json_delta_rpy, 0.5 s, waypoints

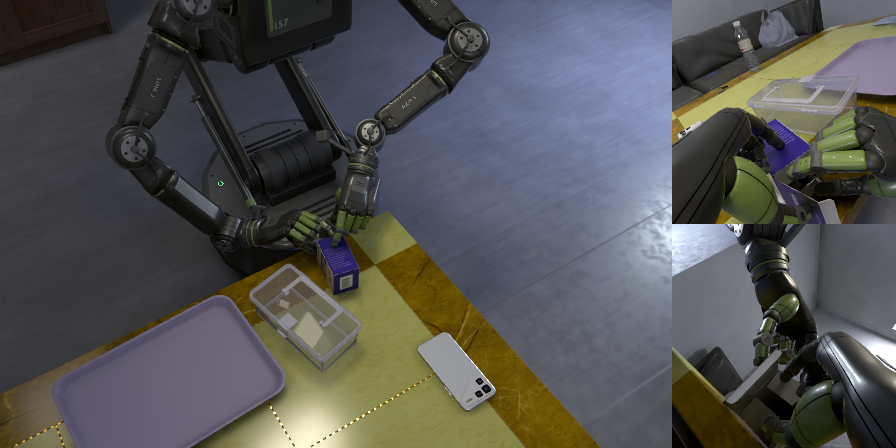R 434 -147 493, 76 55 -34, 12 39 91, 24, tips 15 20 124, 15 74 125, 7 43 74, -10 40 66, -21 39 59. L 444 -127 522, 8 -47 -88, -83 46 -32, 42, tips 17 -8 124, 15 -86 125, 6 -44 74, -10 -40 66, -21 -39 60. Camera 1262 -627 1657, -56 34 -76, 53 85 0

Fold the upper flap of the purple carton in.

{"right": {"position": {"x": 0.7, "y": -2.5, "z": -1.6}, "rotation": {"roll": 0.3, "pitch": 0.2, "yaw": 1.9}, "grip": 0.17, "thumb": {"thumb_x": 0.3, "thumb_y": 4.8, "thumb_z": -0.1}, "index": {"index_x": 0.0, "index_y": -4.4, "index_z": 0.1}, "middle": {"middle_x": 0.0, "middle_y": 0.0, "middle_z": -5.7}, "ring": {"ring_x": 0.0, "ring_y": 0.1, "ring_z": -4.3}, "little": {"little_x": 0.0, "little_y": 0.6, "little_z": -3.7}}, "left": {"position": {"x": -1.5, "y": 0.7, "z": -3.2}, "rotation": {"roll": 0.3, "pitch": 0.6, "yaw": 0.1}, "grip": 0.40, "thumb": {"thumb_x": 1.1, "thumb_y": -0.7, "thumb_z": 0.0}, "index": {"index_x": -0.2, "index_y": 6.7, "index_z": 0.0}, "middle": {"middle_x": 0.0, "middle_y": 0.0, "middle_z": 0.1}, "ring": {"ring_x": 0.0, "ring_y": 0.0, "ring_z": -0.5}, "little": {"little_x": 0.5, "little_y": -0.6, "little_z": -0.3}}}
